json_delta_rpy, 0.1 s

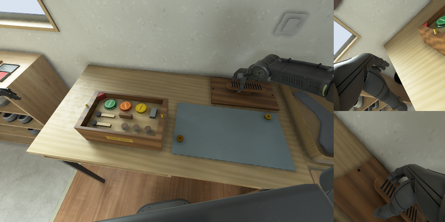R 602 -434 976, -1 1 -100, 99 -16 -1, 67, tips 13 -1 104, 20 79 105, 5 79 105, -8 34 55, -18 33 50. L 500 479 1091, 0 0 -100, -97 26 0, 81, tips 13 10 103, 18 -89 104, 3 -90 105, -11 -90 102, -24 -88 86. Base. Head -9 54. Camera 125 -11 1495, 57 -9 -81, -15 -99 0

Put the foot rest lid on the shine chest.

{"right": {"position": {"x": 4.3, "y": -14.7, "z": -4.3}, "rotation": {"roll": -0.1, "pitch": 0.1, "yaw": -1.0}, "grip": 0.83}}
